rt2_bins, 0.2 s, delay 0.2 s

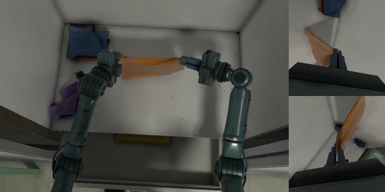R 632 -118 996, 40 85 -35, -66 -1 -75, 7. L 629 117 1014, 74 -23 -63, 65 0 76, 3. Base. Camera 237 15 1916, 27 0 -96, 5 -100 1

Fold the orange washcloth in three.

0 120 128 119 127 128 127 244 119 128 118 128 128 128 255 128 128 128
